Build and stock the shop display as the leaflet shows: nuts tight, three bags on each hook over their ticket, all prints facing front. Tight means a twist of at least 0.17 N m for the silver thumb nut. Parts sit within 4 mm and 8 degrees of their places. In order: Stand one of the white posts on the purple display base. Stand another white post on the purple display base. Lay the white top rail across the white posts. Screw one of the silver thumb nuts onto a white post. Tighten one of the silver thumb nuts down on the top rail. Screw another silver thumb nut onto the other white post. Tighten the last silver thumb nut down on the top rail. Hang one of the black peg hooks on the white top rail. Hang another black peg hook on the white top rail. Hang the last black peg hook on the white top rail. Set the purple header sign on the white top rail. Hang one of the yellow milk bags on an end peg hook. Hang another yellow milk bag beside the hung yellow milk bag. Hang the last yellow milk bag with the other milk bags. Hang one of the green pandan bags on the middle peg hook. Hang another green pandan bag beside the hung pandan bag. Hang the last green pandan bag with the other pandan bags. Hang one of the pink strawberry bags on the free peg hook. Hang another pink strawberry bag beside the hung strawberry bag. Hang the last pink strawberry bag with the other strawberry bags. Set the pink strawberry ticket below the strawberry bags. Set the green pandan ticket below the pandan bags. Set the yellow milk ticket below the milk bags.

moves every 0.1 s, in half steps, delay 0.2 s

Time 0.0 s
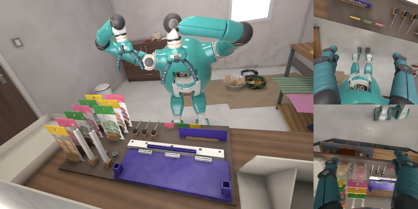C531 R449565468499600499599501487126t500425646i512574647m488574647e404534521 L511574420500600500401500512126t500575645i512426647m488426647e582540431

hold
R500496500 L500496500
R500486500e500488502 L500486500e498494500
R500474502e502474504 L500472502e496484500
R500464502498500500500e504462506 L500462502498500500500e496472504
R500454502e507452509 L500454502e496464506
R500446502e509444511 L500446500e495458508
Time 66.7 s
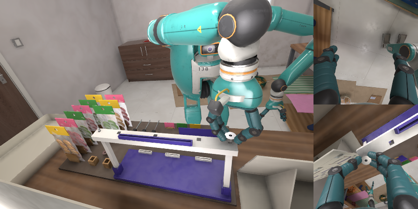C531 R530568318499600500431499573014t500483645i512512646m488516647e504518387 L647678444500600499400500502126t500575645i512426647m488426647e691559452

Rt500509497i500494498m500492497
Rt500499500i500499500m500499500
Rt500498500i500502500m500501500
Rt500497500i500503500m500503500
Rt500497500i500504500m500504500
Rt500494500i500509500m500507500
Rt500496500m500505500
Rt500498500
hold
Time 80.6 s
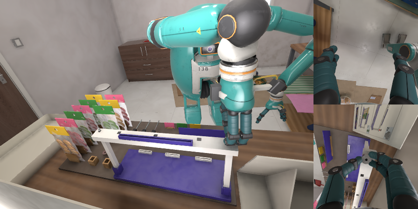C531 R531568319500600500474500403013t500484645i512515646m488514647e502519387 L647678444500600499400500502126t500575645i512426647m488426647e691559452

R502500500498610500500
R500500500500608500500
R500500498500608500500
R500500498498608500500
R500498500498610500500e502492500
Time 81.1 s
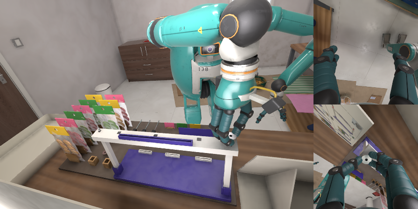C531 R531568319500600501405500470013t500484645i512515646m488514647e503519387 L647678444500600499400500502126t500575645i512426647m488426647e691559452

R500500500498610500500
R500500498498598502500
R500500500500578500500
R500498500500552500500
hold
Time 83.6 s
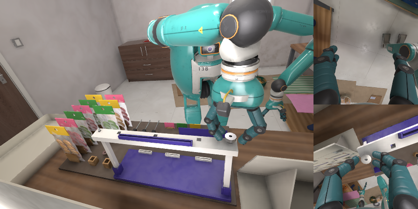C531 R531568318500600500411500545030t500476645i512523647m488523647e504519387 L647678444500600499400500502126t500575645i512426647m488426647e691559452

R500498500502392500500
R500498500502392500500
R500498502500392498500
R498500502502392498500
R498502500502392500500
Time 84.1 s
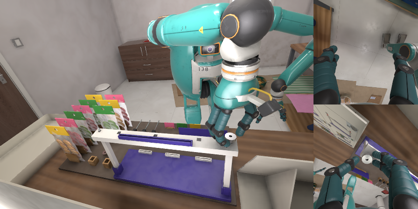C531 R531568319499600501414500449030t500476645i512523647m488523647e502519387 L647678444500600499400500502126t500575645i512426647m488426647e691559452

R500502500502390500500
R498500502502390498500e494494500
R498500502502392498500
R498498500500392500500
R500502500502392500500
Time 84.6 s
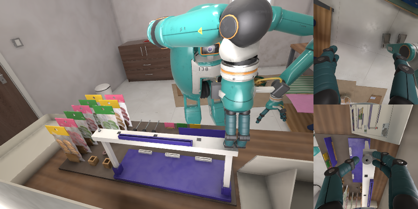C531 R530568319500600501498501400030t500476645i512523647m488523647e502518387 L647678444500600499400500502126t500575645i512426647m488426647e691559452

R498500498502392500500
R500500498502392500500
R498500500502392500500
R500500500502390498500
R498500498502390498500
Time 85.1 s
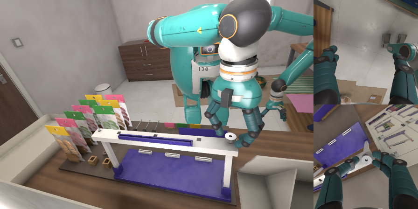C531 R530568319499600500584501445030t500476645i512523647m488523647e502519387 L647678444500600499400500502126t500575645i512426647m488426647e691559452

R500500498502392500500e504494500
R502500498502392500500
R500498498500392500500
R502498498500392498500
R500500498502392500500
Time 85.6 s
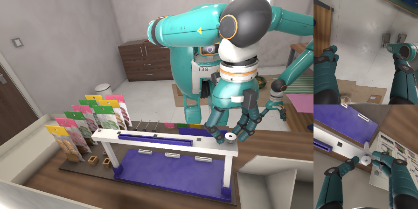C531 R530568318499600501591500542030t500476645i512523647m488523647e503519387 L647678445500600499400500502126t500575645i512426647m488426647e691560452

R502502500502390500500
R502500500502390500500
R500500500502402500500t500505500i500495500m500495500
R502500500502422498500e506494502
R500500500500462500500i500495500m500495500
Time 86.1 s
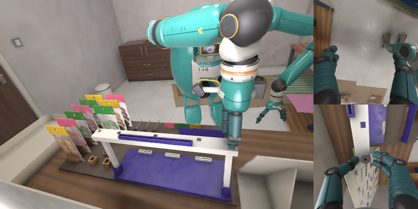C531 R531568318499600500513500599030t500476645i512523647m488523647e504520387 L647678444500600499400500502126t500575645i512426647m488426647e691559452

R500500500498514500500t500505500i500495500m500495500
R500502500498560500500i500495500m500495500
R498500500500590500500t500499500i500495500m500495500
R498500500500604500500t500499500i500500499m500494500
R498500500498608502500t500505499i500497499m500497499
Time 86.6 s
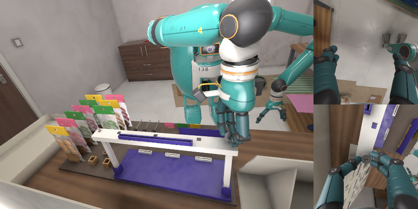C531 R531568318500600500517500599017t500482646i512517647m488516647e503519387 L647678444500600499400500502126t500575645i512426647m488426647e691560452

R498500502498608502500t500514495i500494497m500494497
R498500502498608500500t500519492i500488496m500490495
R500500502498608500500t500519492i500487495m500488495
R500500502498610500500t500517493i500486495e500494500
R502500502498610500500i500487495
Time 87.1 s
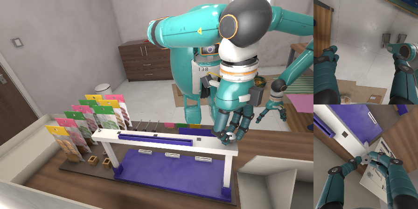C531 R530568318499600500592501539014t500484645i512516646m488514647e502520387 L647678444500600499400500502126t500575645i512426647m488426647e691560452

R500500502498608500500m500487495
R500500502500608500500
R500500500500608500500
R504500500498608502500t500511496i500491497m500491497
R502500502498610502500t500513495i500490497m500490496e496494500
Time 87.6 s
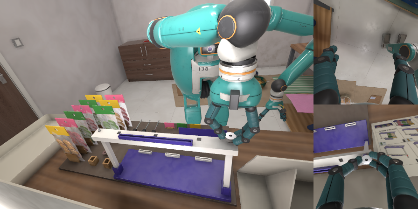C531 R530568319500600501582501442014t500484645i512515646m488514646e502519387 L647678444500600499400500502126t500575645i512426647m488426647e691559452

R502500502498610500500t500515494i500488496m500489496
R500500500498608500500t500517493i500487495m500487495
R502500500500608500500
R502500500500608500500
R502500500498608502500t500516493
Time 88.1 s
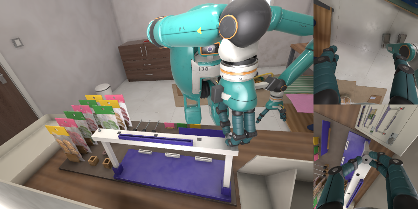C531 R531568319500600500495500400013t500484645i512515646m488514646e502519387 L647678444500600499400500502126t500575645i512426647m488426647e691559452

R500500500498610502500
R500500498498610500500e502494500
R500500498498608500500
R500500498498608500500
R500500500498608500500
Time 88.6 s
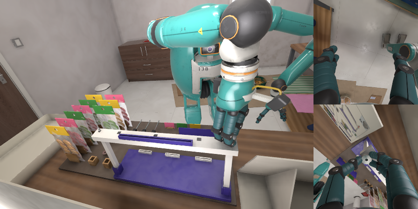C531 R531569319500600500413500452013t500484645i512515646m488514646e503518387 L647678444500600499400500502126t500575645i512426647m488426647e691559452

R500500500500610502500
R500500498500610500500
R502498498498598500500
R500500500498578502500t500514494i500489496m500489495
R500500500500550500500t500512495i500490497m500490496
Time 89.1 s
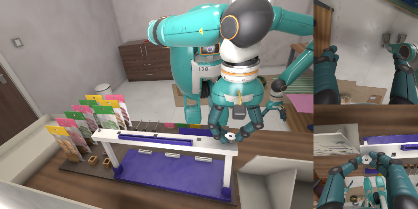C531 R531569318500600501412500548013t500484645i512515646m488514646e504519387 L647678444500600499400500502126t500575645i512426647m488426647e691559452

R500500500500522500500t500511495i500491497m500491496
hold
hold
R500498500500500500500
Rt500506498i500495498m500495498
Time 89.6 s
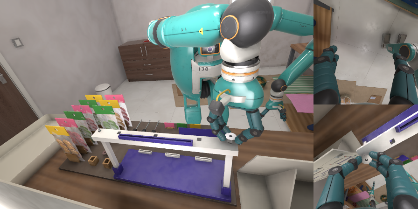C531 R531569318500600500431499572014t500484645i512516646m488514646e504519387 L647678444500600499400500502126t500575645i512426647m488426647e691559452

Rt500500501i500499500m500500501
Rt500499500i500502500m500502500
Rt500498500i500503500m500503500
Rt500497499i500504499m500504499
Rt500494500i500506500m500506500
Rt500495500
Ri500503500
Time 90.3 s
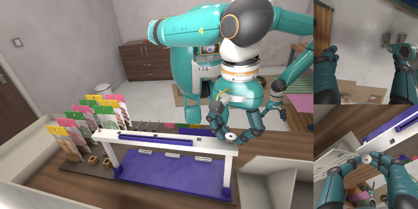C531 R531568318500600500431500572023t500479645i512520646m488519646e504519387 L647678444500600499400500502126t500575645i512426647m488426647e691559452

hold
Rm500501500
R500502500500488500500
R500502500500464500500e496494500
R500500502502436500500
R500498502502410500500
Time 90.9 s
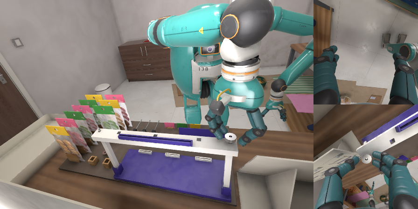C531 R531569318500600500426499567029t500476645i512523646m488523647e504519387 L647678444500600499400500502126t500575645i512426647m488426647e691559452

R502500502502396498500
R500500500502392498500
R498500500502392500500
R500500502500392500500
R500500502500392500500e486494499
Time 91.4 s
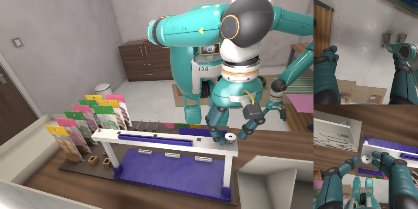C531 R531568318500600501401500486030t500476645i512523646m488523647e504519387 L647678444500600499400500502126t500575645i512426647m488426647e691559452

R498500502502392500500
R498498502502392500500
R500502502502392498500
R498500500502390498500
R498500500502390500500
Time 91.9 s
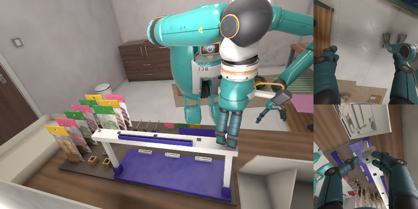C531 R531568319499600500459500409030t500476645i512523646m488523647e501519387 L647678444500600499400500502126t500575645i512426647m488426647e691559452

R498500500502392500500
R500500500502392500500
R498500498502392500500e500494500
R498500498502392500500
R498498498500392500500
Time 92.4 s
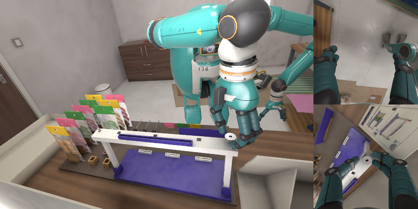C531 R530569319499600500547500412030t500476645i512523646m488523647e501519387 L647678444500600499400500502126t500575645i512426647m488426647e691559452

R500498500500392498500
R498500500502392500500
R500502498502390500500
R502500498502390500500e514496503
R500500498502392500500
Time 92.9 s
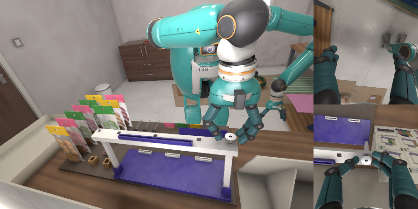C531 R530568319499600500600501503030t500476645i512523646m488523647e501519387 L647678444500600499400500502126t500575645i512426647m488426647e691559452

R502498498502392500500
R502504500502392500500
R500500498500392500500
R500498500502392500500
R500500500502402500500t500505500i500496500m500495500
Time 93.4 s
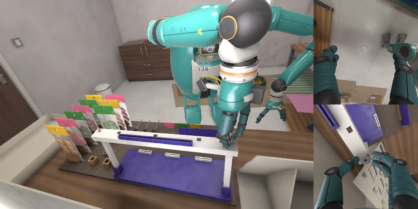C531 R531569318500600500559500581030t500476645i512523646m488523647e503519387 L647678445500600500400500502126t500575645i512426647m488426647e691560452

R502500500500420500500
R502500500500462500500t500505500i500496500m500495500
R500500500500514500500t500505500i500496500m500495500
R500500500500558500500t500505500i500496500m500495500
R498500500498588500500t500502500i500496500m500495500e496494500
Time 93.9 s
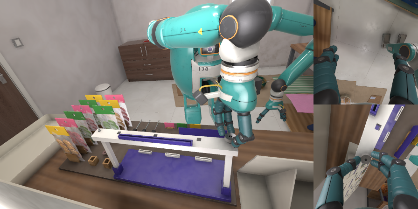C531 R531568318500600500490500600021t500481645i512519646m488518647e504520387 L647678444500600499400500502126t500575645i512426647m488426647e691559452

R498500500498604500500t500499500i500501500m500494500
R496500502498608500500t500505498i500497499m500497499
R498502502500610500500t500512495i500492497m500494497
R498500500498610500500t500518493i500487496m500490495
R502500502498608500500t500518492i500487495m500488494
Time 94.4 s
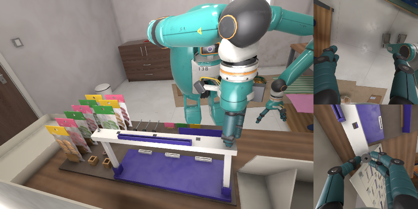C531 R530569318500600500569500572016t500482646i512518647m488513647e503519387 L647678444500600499400500502126t500575645i512426647m488426647e691559452

R500500502498608500500t500517493i500486495m500488495e492494499
R500500502500608500500t500516493
R500498502498608500500
R502498502498610500500t500514494i500488496m500491496
R502498502498610500500t500512495i500490496m500492497
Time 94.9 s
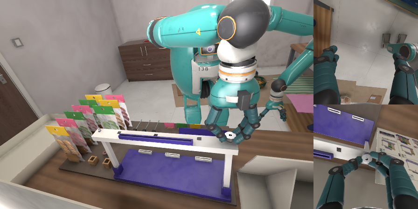C531 R530569319500600500598500480013t500484645i512517646m488512646e501519387 L647678444500600499400500502126t500575645i512426647m488426647e691559452

R502500502500608500500t500514494i500488496m500491496
R500500500500608500500t500515494i500487496m500489496e504494500
R502500500498608502500t500516493i500486495
R502498500498610502500
R502498500498610500500
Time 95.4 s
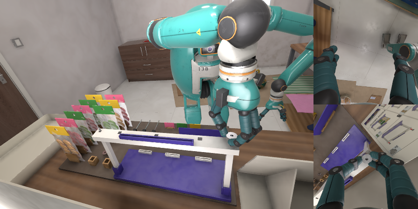C531 R530569319500600500535500406013t500484645i512517646m488513646e501519387 L647678445500600499400500502126t500575645i512426647m488426647e691559452

R500500500498608500500
R500500500498608500500
R502500500498608500500
R502498498498608500500e510494501
R502498498500610500500
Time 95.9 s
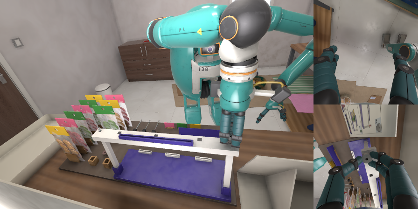C531 R531569319499600500439500421013t500485645i512517646m488513646e501519387 L647678444500600499400500502126t500575645i512426647m488426647e691559452

R502498498500610500500
R500500500498608500500
R498500500498608502500
R498500498498610502500t500514495i500488496m500491497
R500500498498598500500t500515494i500487495m500490496
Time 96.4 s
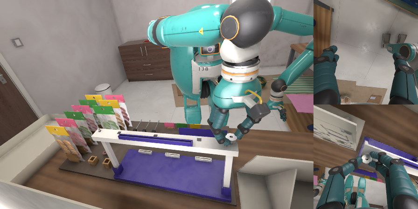C531 R531569319500600500400500509013t500485645i512517646m488513646e503519387 L647678444500600499400500502126t500575645i512426647m488426647e691559452

R500500500498578500500t500516493i500486495m500489495e498494500
R498498500500552500500t500513494i500488495m500491496
R498498500500524500500t500511495i500490496m500493497
hold
hold
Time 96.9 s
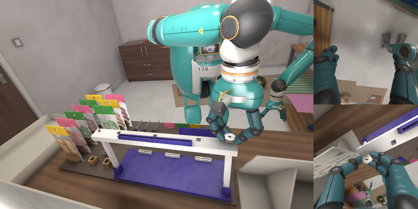C531 R531569318500600500431500572013t500485645i512517646m488513646e504519387 L647678444500600499400500502126t500575645i512426647m488426647e691559452

Rt500511496
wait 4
Rt500506498i500495499m500496499
Rt500501500i500499500m500499500
Rt500499500i500502500m500502500
Rt500497500i500503500m500503500
Rt500496499i500504499m500504499
Rt500494500i500506500m500508500
Rt500495500i500504500
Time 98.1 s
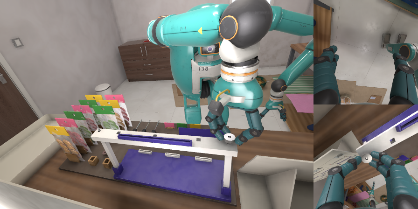C531 R531569318500600500431500572019t500481646i512520647m488515647e504518387 L647678444500600499400500502126t500575645i512426647m488426647e691559452

Ri500501500
Ri500499500
hold
R500498500500486500500
R500498502500464500500
R500500502502436500500
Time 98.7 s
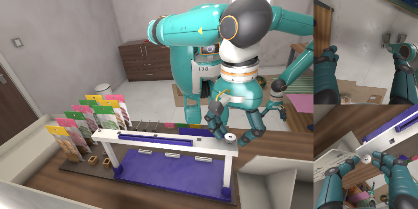C531 R531569318500600500430500571029t500476646i512523646m488522647e504518387 L647678444500600499400500502126t500575645i512426647m488426647e691559452

R500502500502412500500
R502500500502398500500
R502500502500394500500
R500500502500392500500
R498500502502392500500e492494499
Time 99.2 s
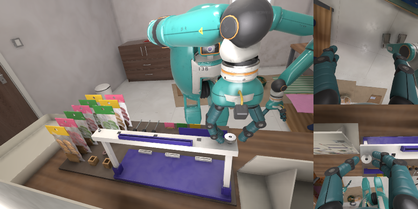C531 R531568319499600500400499507029t500476646i512523646m488523647e503519387 L647678444500600499400500502126t500575645i512426647m488426647e691559452

R500498502502392500500
R500498500502394500500
R498500500502394500500
R498502502502392500500
R498500502502392498500
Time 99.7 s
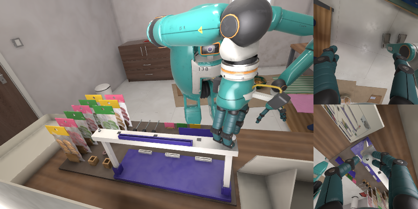C531 R531568319499600500440499420029t500476646i512523646m488523647e501519387 L647678444500600499400500502126t500575645i512426647m488426647e691559452

R498500500502394500500
R500500498502394500500
R500500500502392500500e500494500
R498500500502392500500
R498498498500392500500
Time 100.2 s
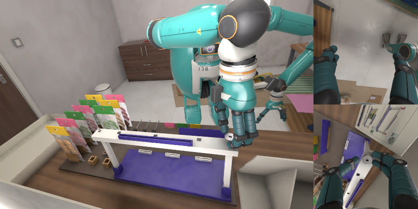C531 R531569319500600500535500406029t500476646i512523646m488523647e500519387 L647678444500600499400500502126t500575645i512426647m488426647e691559452

R500500500502392498500
R498500498502394500500
R500500498502394500500
R500500498502392500500
R500500500500404500500
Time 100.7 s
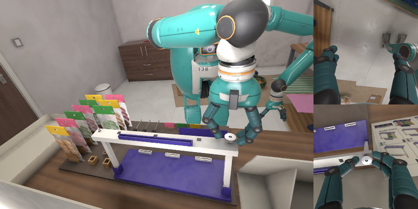C531 R530569319500600500598500479029t500476646i512523646m488523647e501519387 L647678444500600499400500502126t500575645i512426647m488426647e691559452

R500500500500422500500
R500500500500448500500
hold
R500500500500496500500
hold
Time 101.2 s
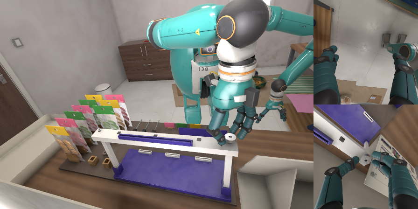C531 R530568319500600500588500547029t500476646i512523646m488523647e501520387 L647678444500600499400500502126t500575645i512426647m488426647e691559452

hold
hold
hold
R500502498
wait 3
Rt500505500i500496500m500495500
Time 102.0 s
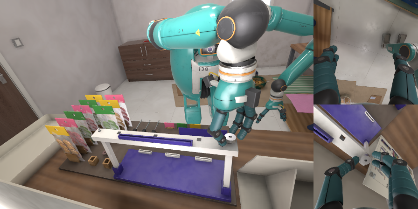C531 R530569318500600500588500547029t500476646i512523646m488523647e501520387 L647678444500600499400500502126t500575645i512426647m488426647e691559452

R500500498
Rt500505500i500496500m500495500
R500500498500502500500t500505500i500496500m500495500
R498500500500522500500t500505500i500496500m500495500
R498500500500546500500t500505500i500496500m500495500e502492500
R498500502500576500500t500505498i500497499m500496499
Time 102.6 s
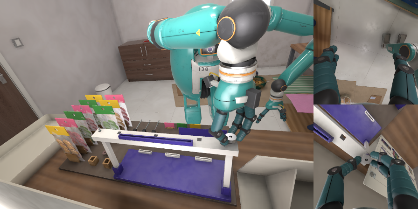C531 R530569318500600500591500541018t500482646i512518646m488516647e502520387 L647678444500600499400500502126t500575645i512426647m488426647e691559452

R500500502500598500500t500515493i500490496m500489495
R500502502500608500500t500524487i500482492m500481491
R500500502498612500500t500526486i500480491m500479490
R502498502498612500500i500480492
R502498500498608500500t500525487
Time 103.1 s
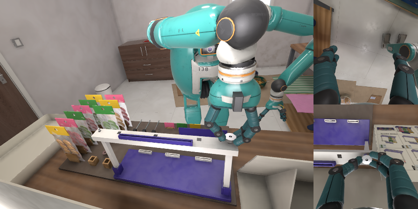C531 R530569318500600500590500456013t500485645i512516646m488514646e501520387 L647678444500600499400500502126t500575645i512426647m488426647e691559452

R500498500500588500500e500492500
R500498502500566500500
R500498502500556500500
R500498500500554500500
R502498500498554500500
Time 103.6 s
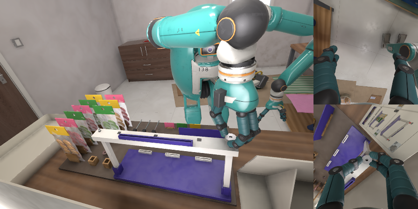C531 R530569319500600500535500406013t500485645i512516646m488514646e500519387 L647678444500600499400500502126t500575645i512426647m488426647e691560452

R502498502498554500500
R500498502500554498500
R502498500500552498500
R502500500500552500500
R502498500500554500500
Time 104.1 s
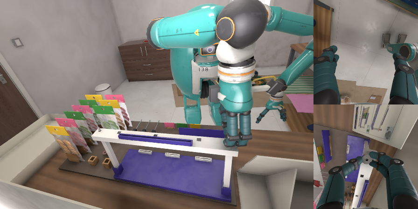C531 R530569319501600500491500400013t500485645i512516646m488514646e499519387 L647678444500600499400500502126t500575645i512426647m488426647e691559452

R500498500500554500500
R500498500500554500500e504494502
R500498500500554500500
R500498500500552500500
R500500500500540500500
